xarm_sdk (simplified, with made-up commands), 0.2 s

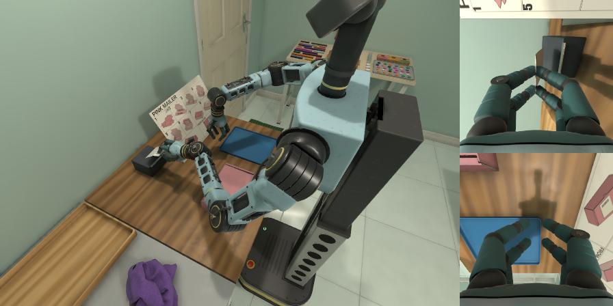R 478 -165 890, 0 0 -100, 100 1 0, 18, tips 19 -17 131, 19 17 131, -19 17 131, -19 -17 131. L 634 65 924, 93 0 -37, -37 0 -93, 0, tips 18 4 129, 19 -6 130, -19 -6 130, -19 4 130. Base. Camera 66 559 1636, 30 -62 -72, -90 -44 0
right.set_servo_cartesian([478.2, -164.8, 889.6, -179.9, 0.0, 90.5])
right.set_gripper_position(134)
right.move_thumb(18.7, -17.1, 130.8)
right.move_index(18.6, 16.8, 131.1)
right.move_middle(-18.6, 16.6, 131.1)
right.move_ring(-18.6, -16.7, 131.1)
left.set_servo_cartesian([634.2, 64.7, 923.9, -112.0, 0.0, -90.2])
left.set_gripper_position(0)
left.move_thumb(18.3, 3.5, 129.4)
left.move_index(18.6, -6.2, 130.0)
left.move_middle(-18.6, -6.0, 130.4)
left.move_ring(-18.6, 3.8, 129.7)
base.move(0.0, 0.0, 0.0)

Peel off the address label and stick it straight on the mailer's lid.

right.set_servo_cartesian([478.7, -164.7, 889.3, -179.9, 0.0, 90.5])
right.set_gripper_position(137)
right.move_thumb(18.7, -17.0, 131.2)
right.move_index(18.6, 17.1, 131.2)
right.move_middle(-18.6, 16.9, 131.5)
right.move_ring(-18.6, -17.2, 131.5)
left.set_servo_cartesian([634.6, 64.6, 923.5, -111.9, -0.1, -90.2])
left.move_thumb(18.4, -20.5, 112.9)
left.move_index(18.6, 30.2, 101.1)
left.move_middle(-18.6, 31.3, 99.7)
left.move_ring(-18.6, -30.3, 101.2)
base.move(-1.5, 0.0, 0.0)
